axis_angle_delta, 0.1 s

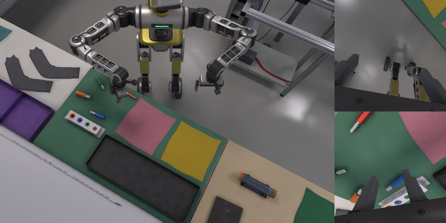R 470 -256 126, 13 -24 -96, 88 47 0, 45. L 453 244 195, 0 0 -100, 0 -100 0, 110. Base. Camera 1050 -33 1382, -37 4 -93, 2 100 4

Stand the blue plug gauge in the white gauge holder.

right position: 1.4 -1.5 -0.6; rotation: -0.22 -0.09 -0.97 9.3
left position: 0.0 0.0 0.0
base: 0.0 0.0 0.0
